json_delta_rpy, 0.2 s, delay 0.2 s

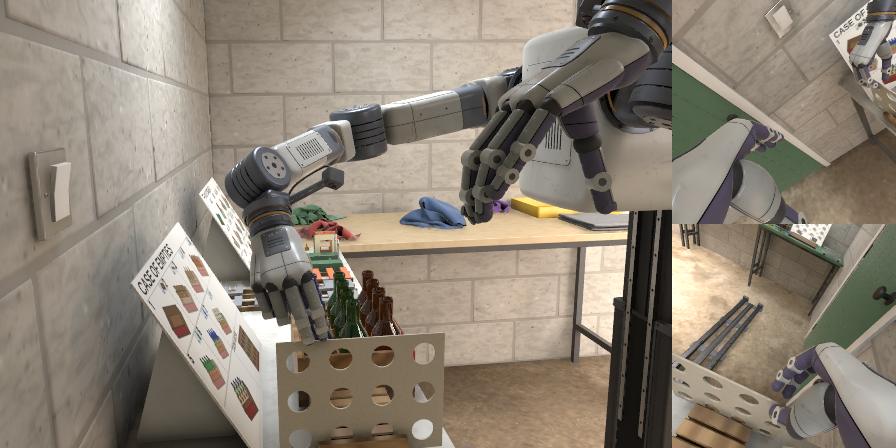R 524 179 194, -26 1 -97, 1 100 1, 13, tips 15 33 124, 24 61 126, 6 61 126, -10 40 66, -22 39 59. L 349 430 390, 0 0 -100, -100 0 0, 96, tips 15 12 123, 21 -106 124, 4 -106 125, -13 -107 122, -28 -104 102. Base. Camera 581 895 467, -12 -97 -19, -99 13 -2

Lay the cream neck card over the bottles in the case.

{"right": {"position": {"x": -0.2, "y": -0.3, "z": -2.9}, "grip": 0.01, "index": {"index_x": -0.9, "index_y": -2.1, "index_z": -0.8}, "middle": {"middle_x": 0.0, "middle_y": -1.1, "middle_z": -0.8}}}
